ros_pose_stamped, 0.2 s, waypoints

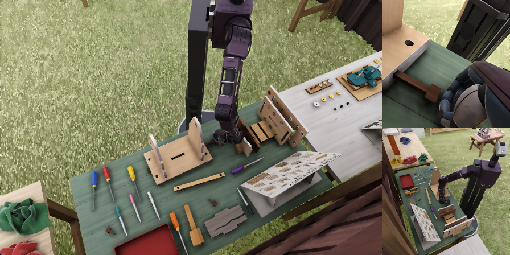R 42 -351 7, -24 -16 -96, -52 86 -1, 0, tips 14 33 91, 16 43 92, 5 37 62, -9 34 55, -18 33 50. Base. Camera -47 -1012 1300, -4 49 -87, 99 11 1
pose: {position: {x: 0.0419, y: -0.3508, z: 0.0069}, orientation: {x: 0.265, y: -0.953, z: 0.044, w: 0.138}}
gripper: {position: 0.0000}
thumb: {thumb_x: 0.0142, thumb_y: 0.0332, thumb_z: 0.0908}
index: {index_x: 0.0159, index_y: 0.0429, index_z: 0.0918}
middle: {middle_x: 0.0051, middle_y: 0.0367, middle_z: 0.0619}
ring: {ring_x: -0.0085, ring_y: 0.0340, ring_z: 0.0553}
little: {little_x: -0.0179, little_y: 0.0326, little_z: 0.0500}
base: {forward: 0.0000, left: 0.0000, turn_left: 0.000}

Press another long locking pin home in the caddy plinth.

pose: {position: {x: 0.0419, y: -0.3507, z: 0.0069}, orientation: {x: 0.265, y: -0.953, z: 0.044, w: 0.138}}
gripper: {position: 0.0001}
thumb: {thumb_x: 0.0152, thumb_y: 0.0383, thumb_z: 0.0879}
index: {index_x: 0.0169, index_y: 0.0370, index_z: 0.0888}
middle: {middle_x: 0.0051, middle_y: 0.0361, middle_z: 0.0618}
ring: {ring_x: -0.0086, ring_y: 0.0344, ring_z: 0.0551}
little: {little_x: -0.0178, little_y: 0.0330, little_z: 0.0497}
base: {forward: 0.0000, left: -0.0001, turn_left: 0.000}
